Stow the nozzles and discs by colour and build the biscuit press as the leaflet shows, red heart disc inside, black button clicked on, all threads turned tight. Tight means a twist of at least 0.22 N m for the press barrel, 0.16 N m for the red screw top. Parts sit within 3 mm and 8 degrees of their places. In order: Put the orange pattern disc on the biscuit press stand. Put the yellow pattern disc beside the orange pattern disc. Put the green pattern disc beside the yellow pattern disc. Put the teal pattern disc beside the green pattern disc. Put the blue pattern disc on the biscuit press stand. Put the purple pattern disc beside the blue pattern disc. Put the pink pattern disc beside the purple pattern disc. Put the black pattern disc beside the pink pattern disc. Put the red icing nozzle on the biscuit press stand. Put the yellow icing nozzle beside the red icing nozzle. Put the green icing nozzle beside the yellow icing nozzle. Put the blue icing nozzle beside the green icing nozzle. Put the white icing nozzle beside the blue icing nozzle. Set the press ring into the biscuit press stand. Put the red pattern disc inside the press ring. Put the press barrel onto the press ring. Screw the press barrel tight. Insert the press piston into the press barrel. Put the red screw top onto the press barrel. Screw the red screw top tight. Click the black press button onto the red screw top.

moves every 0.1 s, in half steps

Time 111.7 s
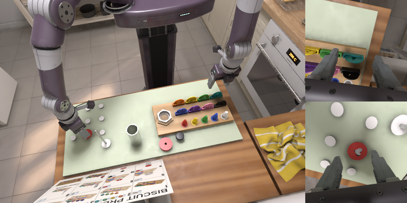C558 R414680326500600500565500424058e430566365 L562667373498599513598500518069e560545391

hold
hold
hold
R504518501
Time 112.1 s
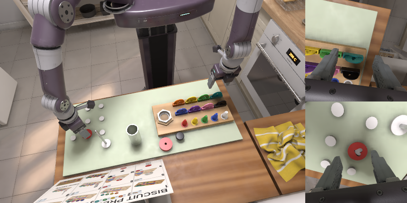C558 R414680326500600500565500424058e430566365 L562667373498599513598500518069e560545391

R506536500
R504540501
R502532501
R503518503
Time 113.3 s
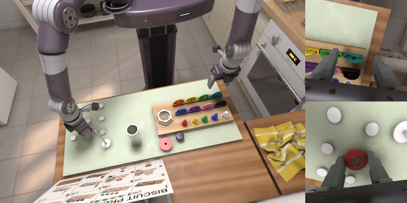C558 R416685327500600500565500424045e431569364 L562667373498599513598500518069e560545391

R589464550
R608470561
R617474563
R621478556
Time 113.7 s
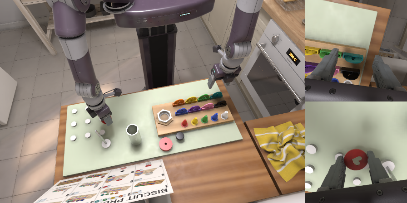C558 R441678340499600499565500424045e444556365 L562667373498599513598500518069e560545391

R626482547
R630486535
R633488520
R635494505
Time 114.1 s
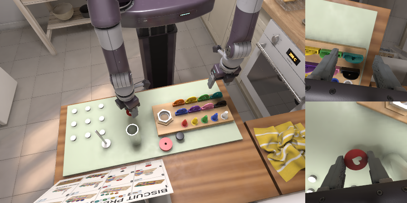C558 R469675345498600500565501424045e464551367 L562667373498599513598500518069e560545391

R637498494
R635498487
R625500486501500496500
R594508489
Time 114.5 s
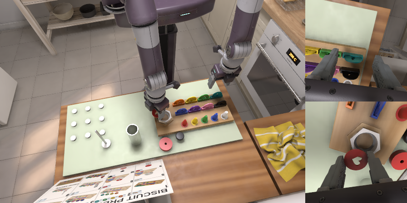C558 R494675343499600500565501424045e484554370 L562667373498599513598500518069e560545391

R556514493
R525510498
hold
R500498500498500499500
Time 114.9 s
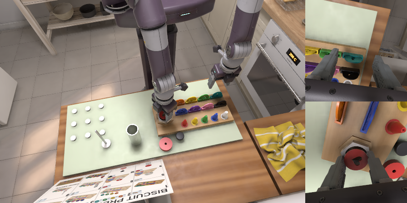C558 R501677342500600500565500424045e488557370 L562667373498599513598500518069e560545391

R499498502
hold
hold
R499502502
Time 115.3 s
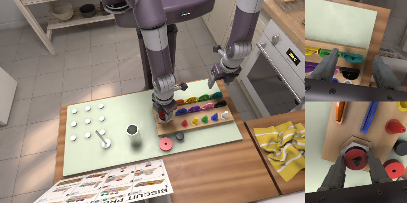C558 R501677342500600500565500424045e488557370 L562667373498599513598500518069e560545391

R499506502
R499508502
R499506502
R499506502
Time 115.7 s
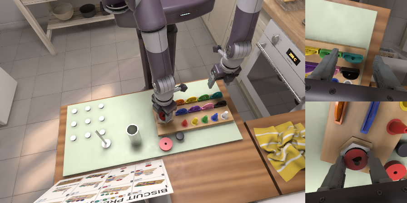C558 R501679342500600500565500424045e488558369 L562667373498599513598500518069e560545391

R499504502
R499498502
hold
hold
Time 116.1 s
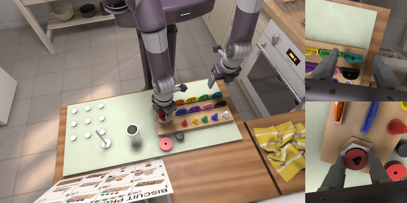C558 R501679342500600500565500424045e488559369 L562667373498599513598500518069e560545391

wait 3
R502498501
R502498501500500500510
hold
hold
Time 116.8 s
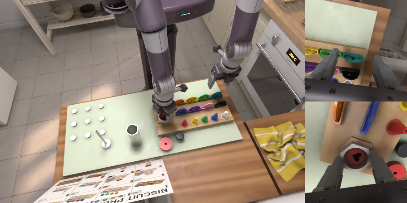C558 R501679341500600500565500424055e489559369 L562667373498599513598500518069e560545391

hold
hold
hold
R496480499500500500511
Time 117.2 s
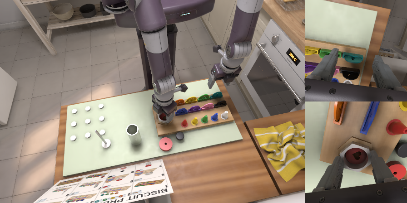C558 R501679341500600500565500424055e489559369 L562667373498599513598500518069e560545391

R487458494
R464442477
R439434458
R420432442
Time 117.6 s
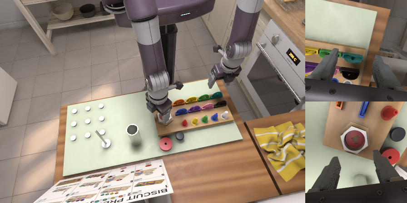C558 R494668336500600500565500424066e482550369 L563667373498599513598500518069e560545391

R410436436
R408442435
R414450437
R436474455
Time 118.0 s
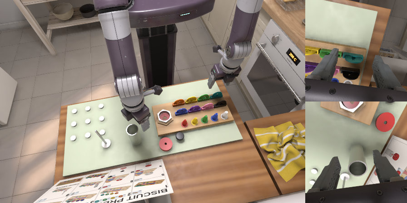C558 R475656322501600500565500424066e468545367 L562667373498599513598500518069e560545391

R461498475
R484506489
hold
hold
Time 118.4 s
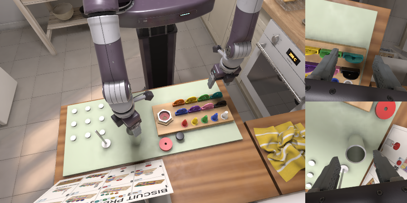C558 R470656318500600500565500424066e465547365 L562667373498599513598500518069e560545391

hold
hold
R499516502
R499536502
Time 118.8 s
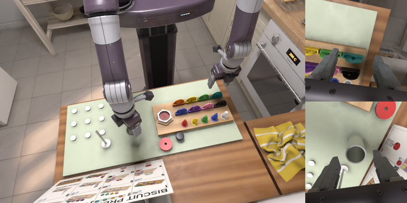C558 R470657319500600500565500424066e466548365 L562667373498599513598500518069e560545391

R497554503
R499560502
R499550502
R499532502
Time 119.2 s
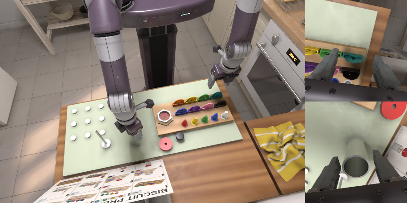C558 R470669318500600501565501424066e466557362 L562667373498599513598500518069e560545391

R500514503
R500502503497500500473
hold
hold
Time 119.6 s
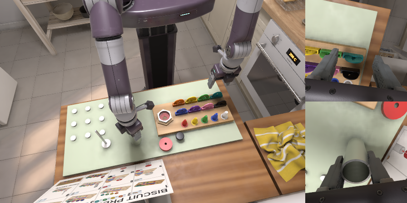C558 R470671319500600500565500424046e466558361 L562667373498599513598500518069e560545391

hold
R502496501
R503478503500500500492
R508458509499500502500
R533438529496500505500
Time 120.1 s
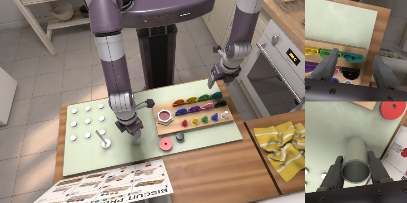C558 R471667319499600499565500424046e466554363 L562667373498599513598500518069e560545391

R561432549495500506500
R586446566493500508500
R598468576496500507500
R601484579496500507500
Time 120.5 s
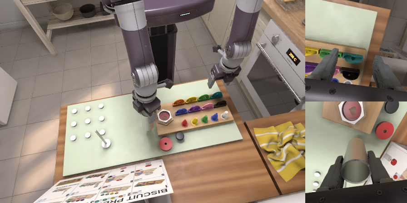C558 R487656332494600494565500424046e479541373 L562667373498599513598500518069e560545391

R595494574495500506500
R568504556
R541512535500500500500
R517510517500500500500
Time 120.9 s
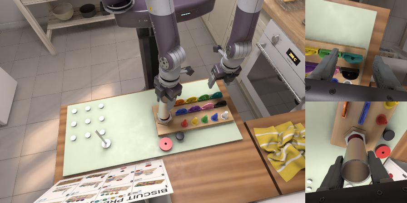C558 R503657343490599492565500424046e490540380 L563667373498599513598500518069e560545391

R503502505
hold
hold
hold
R499502502
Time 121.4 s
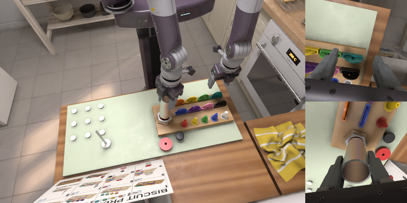C558 R503657343490599491565500424046e491541380 L562667373498599513598500518069e560545391

R497506500
R497508500499500502500
R497508500
R496506502
